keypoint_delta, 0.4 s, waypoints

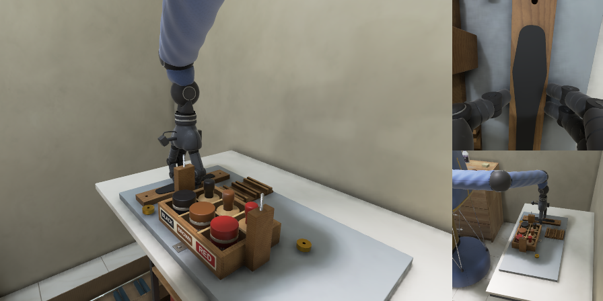R -108 332 699, 0 100 -1, -65 0 76, 49, tips 0 -36 176, 15 35 178, -15 35 178. Base. Camera 376, 1 31 95, 100 -3 0

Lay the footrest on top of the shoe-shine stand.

R500476500491499512511499488t500521494i500483496m500483496 B500500500
